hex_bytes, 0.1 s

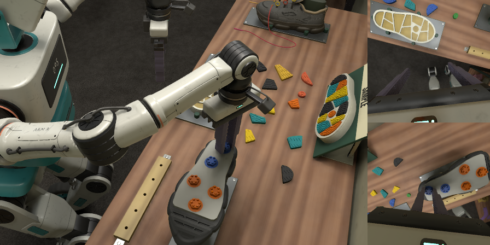R 117 702 575, 0 100 0, -81 0 -58, 24. L -56 712 903, 0 100 0, 1 0 -100, 128. Base. Camera 897, 2 74 68, 100 -2 0

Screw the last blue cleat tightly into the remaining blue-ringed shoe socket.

80080080080A801AD4E02800800800800800800000800800800
